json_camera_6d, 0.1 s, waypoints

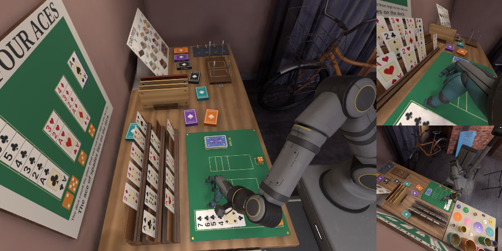R 64 219 641, -49 57 65, -5 -77 64, 42, tips 12 1 105, 12 76 105, 5 37 62. Base. Camera 1524, -4 -64 -77
{"arm": {"position": [0.064, 0.219, 0.641], "rotation": [-0.868, -0.287, -0.406, -0.046, -0.767, 0.640], "gripper": 0.042, "thumb": [0.012, 0.001, 0.105], "index": [0.012, 0.076, 0.105], "middle": [0.005, 0.037, 0.062]}, "base": [0.000, 0.000, 0.000]}

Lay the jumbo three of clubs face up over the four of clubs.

{"arm": {"position": [-0.011, 0.114, 0.670], "rotation": [-0.607, -0.484, -0.630, -0.046, -0.770, 0.636], "gripper": 0.040, "thumb": [0.012, 0.004, 0.105], "index": [0.012, 0.073, 0.105], "middle": [0.005, 0.037, 0.062]}, "base": [0.001, 0.001, 0.000]}
